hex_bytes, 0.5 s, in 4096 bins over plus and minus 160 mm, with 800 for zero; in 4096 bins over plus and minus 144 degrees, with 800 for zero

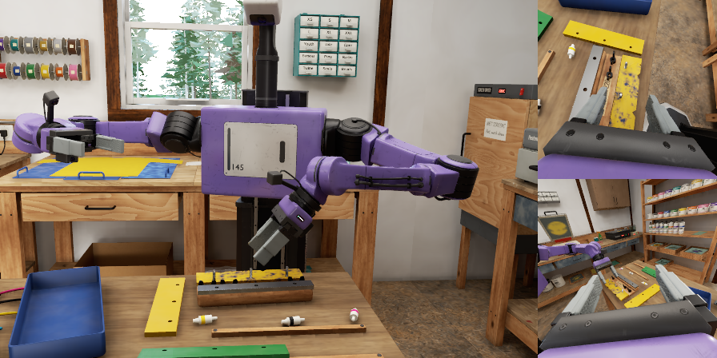R -344 139 977, 88 7 -48, -47 -5 -88, 94. L -12 339 936, -66 74 -12, -17 0 99, 69. Camera 413, 0 20 98, 100 -2 0

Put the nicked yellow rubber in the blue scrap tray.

8008008008008008000007B38149367FC800805555
